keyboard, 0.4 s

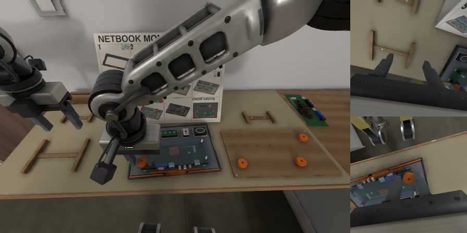R -86 338 160, 0 100 0, -100 0 0, 33. L -305 292 240, 0 100 0, 100 0 8, 70. Base. Head 4 47. Camera 1256, 0 73 68, 100 0 0

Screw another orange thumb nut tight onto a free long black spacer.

R> d2 r8 w1
